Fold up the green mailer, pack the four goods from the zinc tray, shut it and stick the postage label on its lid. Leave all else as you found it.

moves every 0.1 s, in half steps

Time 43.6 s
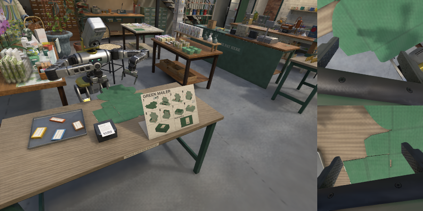C534 R397674543500600500576500565110e331628515 L443681603474597502404474508110e477632671

R501520498e500526500 L500520500e500528500
R500506500
hold
hold
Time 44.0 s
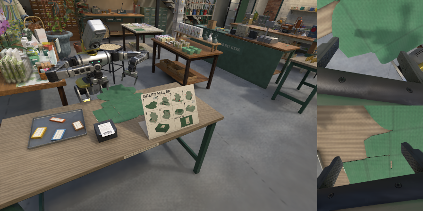C534 R397675542500600500576500565110e331631515 L443682603474597502404474508110e477635671

hold
hold
R523504498501534498465 L502504510500496513460
R546506495501570498500 L504506520500492529460
R558508494501584498500 L507508523498488532461
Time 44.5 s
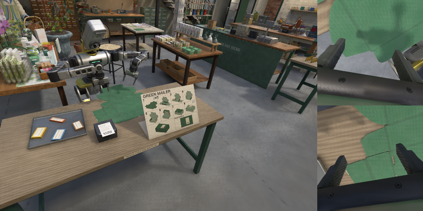C534 R401676542501600500590499544077e335631515 L443683605464593501407464505074e476637675

R556508493501582498500 L505506522496488531500
R554508494502582496500 L504506520497486530500
R555508495500584496500 L507504519497484530500
R554508492500584496500 L509504519495484529500
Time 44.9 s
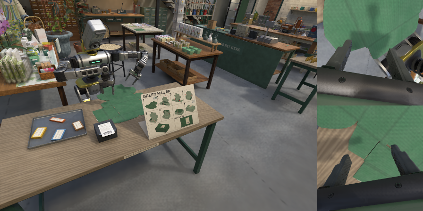C534 R413678541503600500599497483075e344631518 L444684610444583495417444497066e474640685

R554508492500582496500 L510504520494484528500
R554510494500582496500 L511502518493482525500
R554510494498584495500e541494521 L512502517493480523500
R554508492499584493500e538492522 L512502517492478523500
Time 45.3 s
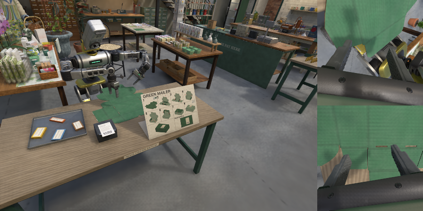C534 R425680539505600497570495429075e353631522 L447685614431570482431429490066e470641694

R554506492499582493500 L515502516491478520500
R552506493500582491500 L517502517492476518500
R552508493498582490500 L518502517492474518500
R553508491499584488500 L521502516491474515500
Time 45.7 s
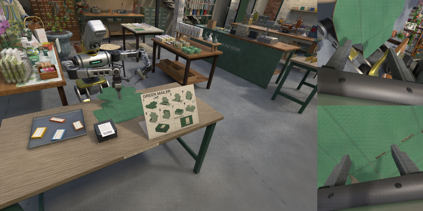C534 R437681537508599493515492402075e362630528 L450685617426558465444419483066e464641703

R553508491499584488500 L523502517492474512500
R551506491500582487500 L523504517493472510500
R552506493499580484500 L525504518493470510500
R552506493500582482500 L526504519492470507500
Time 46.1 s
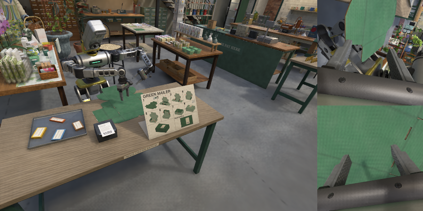C534 R448683536511599487455493411075e370631535 L455686621431549446456413478066e458639711

R550508492500578482500 L526506519493472506500
R536520493498560486500 L513524510496478505500
R524538496498538490500 L500546500496484503500
R512556499500520496500 L485568489
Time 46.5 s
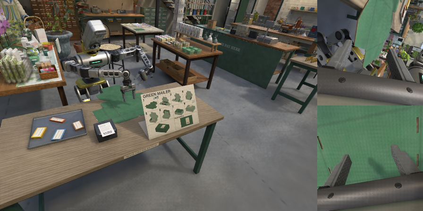C534 R456687534513597480420499440075e377634541 L458691623440544433463411474066e454638715

R504562500 L478574485
R500542500 L485550491
hold
L500502500
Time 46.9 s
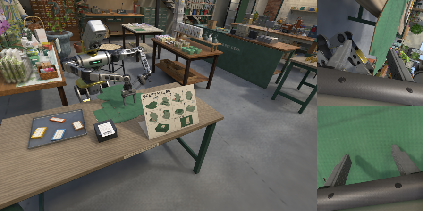C534 R456696534513597480418500443075e377638542 L455701621440544433463411474066e457639711

hold
L497500496
L481498484
L462496469
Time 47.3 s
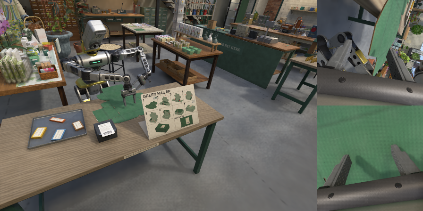C534 R456696534513597480418500443075e377638542 L454701620440544433463411474066e458639711

L453494463
L455494464
L463496470
L473500478
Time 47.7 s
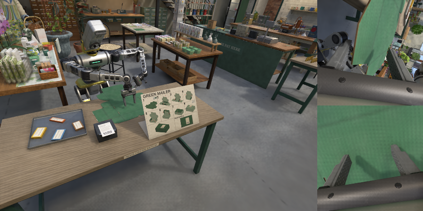C534 R456696534513597480418500443075e377638542 L444700612440544433463411474066e459640709

L486500491
L495500497
hold
hold
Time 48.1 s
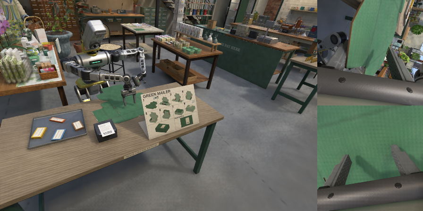C534 R456696534513597480418500443075e377638542 L442700611440544433463411474066e460640709

L500500500500500500460
L500500500500500500460
L500500500500500500460
L500500500500500500473
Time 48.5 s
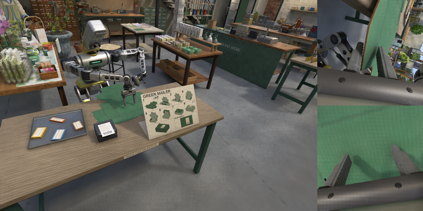C534 R456696534513597480418500443075e377638542 L442700611440544433463411474026e460641709

hold
hold
hold
hold
hold
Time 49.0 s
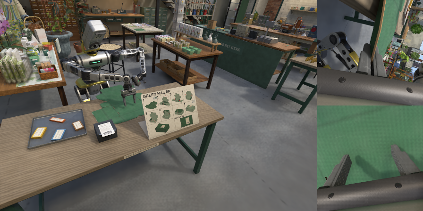C534 R456696534513597480418500443075e377638542 L442700611440543433463410475002e460641709

hold
R500502500 L501504503
R500506500 L494504513
R500510500 L487504523
R500510500 L483504527
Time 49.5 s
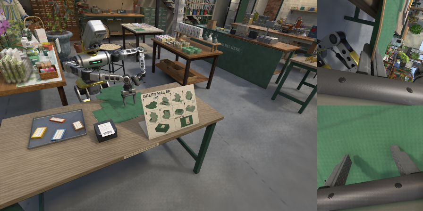C534 R456697534513597480418500443075e377639542 L441700613440543432463410475002e458640710

R502512501 L483504527
R500512500 L483504527
R500512500 L484502525e479496521
R500516500 L488502516
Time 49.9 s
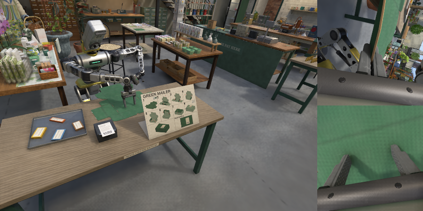C534 R456699534513597480418500443075e377640542 L437700618441543432463410475002e454638715

R499520502
R500520500
R500526500500500500500
R500528500
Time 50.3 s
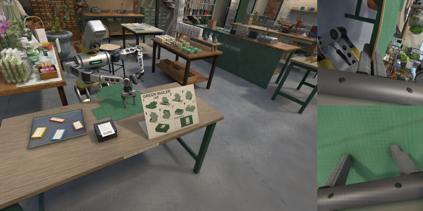C534 R457701534514597480418500443075e377641542 L437700619441544432463411475002e454638715

hold
hold
hold
L500506500501500498500
L501512498489498490500
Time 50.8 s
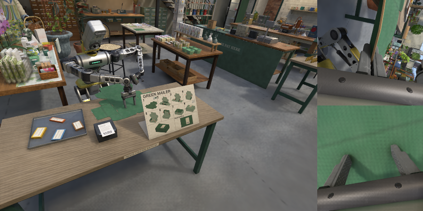C534 R457701534514597480418500443075e377641542 L437700619441543431462411477002e454638715

L502520496477496483500
L505522494471494478500
L509520491468494474500
L512518488466494473500
